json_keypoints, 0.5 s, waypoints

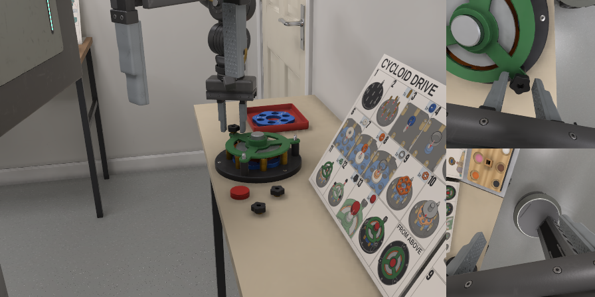R 394 -203 378, 0 0 -100, -65 -76 0, 110. L 357 485 69, 0 0 -100, -99 15 0, 36. Base. Camera 491 -701 511, -12 91 -38, 99 11 -5
{"right": {"points": [394.6, -202.4, 497.7, 437.0, -153.8, 377.4, 351.9, -252.0, 377.9]}, "left": {"points": [357.1, 485.5, 189.0, 329.7, 489.8, 68.9, 385.2, 481.1, 69.1]}, "base": [0.0, 0.0, 0.000]}

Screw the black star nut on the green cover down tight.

{"right": {"points": [394.8, -202.8, 497.6, 437.2, -154.1, 377.3, 352.1, -252.3, 377.8]}, "left": {"points": [357.6, 484.4, 189.7, 341.9, 461.3, 69.7, 373.2, 507.8, 69.7]}}
